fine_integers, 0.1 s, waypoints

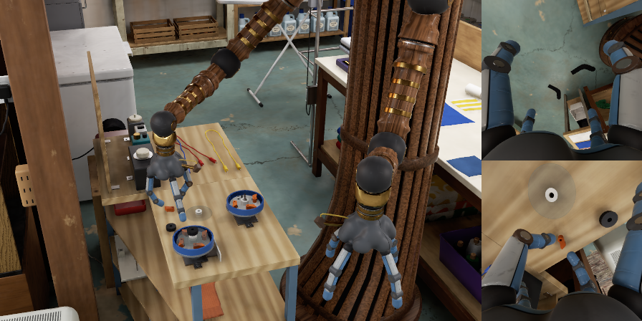R 710 -205 46, 0 0 -100, 98 -21 0, 40, tips 0 -30 179, 146 0 157, 0 30 179, -144 0 159. L 586 542 178, 0 0 -100, 0 -100 0, 195, tips 0 110 179, 110 0 179, 0 -110 179, -110 0 179. Base. Camera 1429 1243 1089, -50 -72 -49, -82 58 -1
70978,-20498,4580,-24378,-19747,1,3996,0,-2983,17871,14589,28,15741,-9,2973,17875,-14420,-8,15927,58607,54171,17794,31401,-2,-42,19540,0,10975,17884,10976,0,17884,5,-10977,17882,-10976,2,17883,0,0,0

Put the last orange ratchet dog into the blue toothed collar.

70962,-20460,4271,-24353,-19914,28,3969,0,-3019,17865,14462,32,15858,-8,2928,17883,-14589,-8,15815,58594,54181,17798,31402,-1,-25,19540,0,10975,17884,10975,0,17884,5,-10977,17882,-10976,2,17883,-17,-41,1
